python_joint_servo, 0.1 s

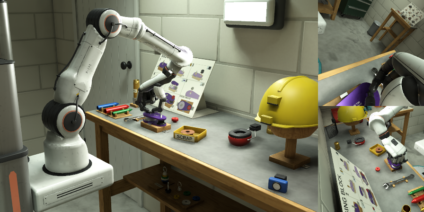R joints 0 24 94 2 100 -158, 541 107 59, -1 0 -100, -45 89 0, 1, tips 25 50 154, 25 82 157, 9 62 92, -14 58 82, -30 58 74. Torso joints 457. Base. Camera -511 -1127 533, 64 72 -26, 74 -67 -1
arm.servo_j([0.005, 0.417, 1.633, 0.031, 1.745, -2.752])
arm.gripper.move(0.001)
arm.move_thumb(0.025, 0.050, 0.154)
arm.move_index(0.025, 0.082, 0.157)
arm.move_middle(0.009, 0.062, 0.092)
arm.move_ring(-0.014, 0.058, 0.082)
arm.move_little(-0.030, 0.058, 0.074)
torso.move(0.457)
base.move(0.000, 0.000, 0.000)

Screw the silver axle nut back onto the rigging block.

arm.servo_j([0.052, 0.288, 1.818, 0.277, 1.439, -2.411])
arm.gripper.move(0.000)
arm.move_thumb(0.026, 0.056, 0.151)
arm.move_index(0.027, 0.073, 0.152)
arm.move_middle(0.009, 0.063, 0.090)
arm.move_ring(-0.014, 0.058, 0.080)
arm.move_little(-0.030, 0.058, 0.073)
